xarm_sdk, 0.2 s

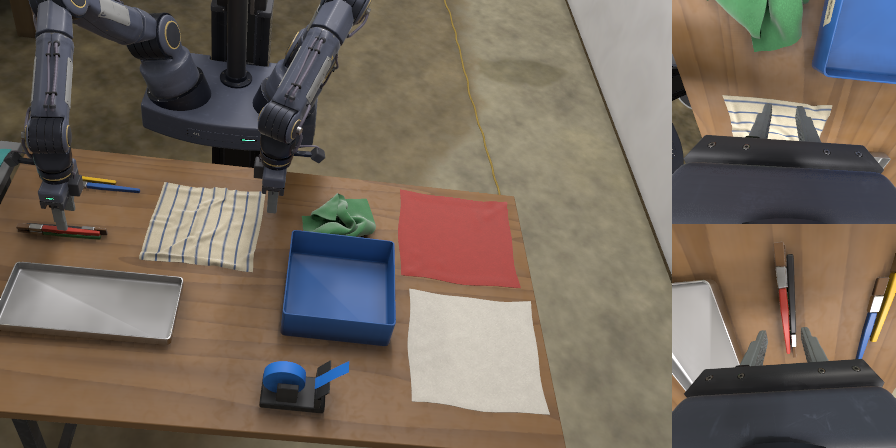R 573 -293 70, 0 0 -100, -100 0 0, 48. L 504 146 111, 0 0 -100, 100 0 0, 34. Base. Camera 1624 181 1248, -68 7 -73, -3 99 12
right.set_servo_cartesian([573.2, -293.2, 70.4, -179.8, -0.1, -89.9])
right.set_gripper_position(373)
left.set_servo_cartesian([503.5, 146.4, 111.4, 179.8, 0.1, 89.9])
left.set_gripper_position(262)
base.move(0.0, 0.0, 0.0)

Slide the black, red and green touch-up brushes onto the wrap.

right.set_servo_cartesian([564.3, -309.1, 60.7, -179.8, -0.2, -89.9])
left.set_servo_cartesian([470.2, 154.7, 111.4, 180.0, 0.0, 89.9])
left.set_gripper_position(266)
base.move(-0.1, 0.1, 0.0)
